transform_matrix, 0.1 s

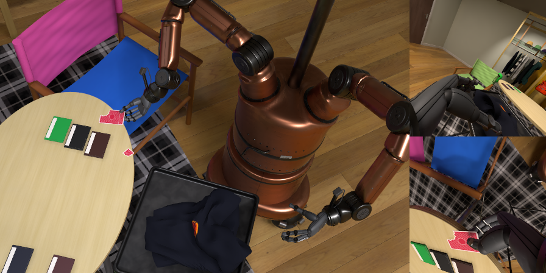R 274 -567 802, 66 -74 -14, -9 11 -99, 10, tips 13 28 104, 18 51 105, 3 51 106, -10 52 102. L 554 87 927, -2 -98 -18, -100 1 3, 81, tips 13 10 103, 18 -89 104, 3 -89 105, -11 -90 102. Camera 1209 -97 2262, -54 -9 -84, -29 95 8
right matrix: -0.744 -0.093 0.662 0.274 -0.669 0.105 -0.736 -0.567 -0.002 -0.990 -0.140 0.802; gripper: 0.010; thumb: 0.013 0.028 0.104; index: 0.018 0.051 0.105; middle: 0.003 0.051 0.106; ring: -0.010 0.052 0.102
left matrix: 0.029 -0.999 -0.017 0.554 -0.178 0.012 -0.984 0.087 0.984 0.032 -0.177 0.927; gripper: 0.081; thumb: 0.013 0.010 0.103; index: 0.018 -0.089 0.104; middle: 0.003 -0.089 0.105; ring: -0.011 -0.090 0.102

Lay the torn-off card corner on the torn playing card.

right matrix: -0.743 -0.097 0.662 0.274 -0.670 0.104 -0.735 -0.567 0.003 -0.990 -0.142 0.802; thumb: 0.013 0.030 0.104; index: 0.018 0.049 0.105; middle: 0.003 0.049 0.105; ring: -0.010 0.050 0.102
left matrix: 0.030 -0.999 -0.017 0.555 -0.179 0.011 -0.984 0.087 0.983 0.033 -0.178 0.927
